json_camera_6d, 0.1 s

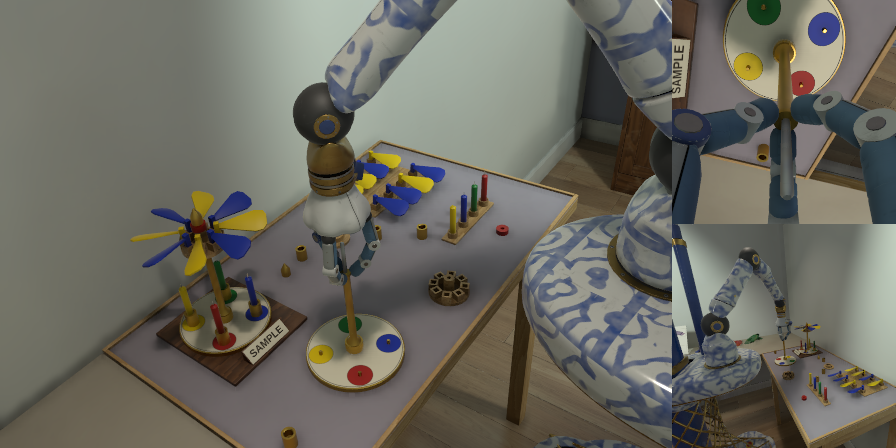R 12 67 900, 11 80 59, 65 39 -65, 11, tips 0 -13 145, 13 6 146, -12 6 145. Base. Camera 761, -10 -80 -59
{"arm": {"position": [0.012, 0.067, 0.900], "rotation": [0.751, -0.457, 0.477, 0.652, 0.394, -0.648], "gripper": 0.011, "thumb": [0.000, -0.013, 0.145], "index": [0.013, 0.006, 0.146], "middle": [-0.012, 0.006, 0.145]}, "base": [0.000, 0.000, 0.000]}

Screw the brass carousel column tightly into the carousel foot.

{"arm": {"position": [0.013, 0.067, 0.899], "rotation": [0.971, -0.215, 0.109, 0.214, 0.561, -0.800], "gripper": 0.000, "thumb": [0.000, -0.005, 0.141], "index": [-0.002, 0.000, 0.138], "middle": [0.000, 0.000, 0.138]}, "base": [0.000, 0.000, 0.000]}
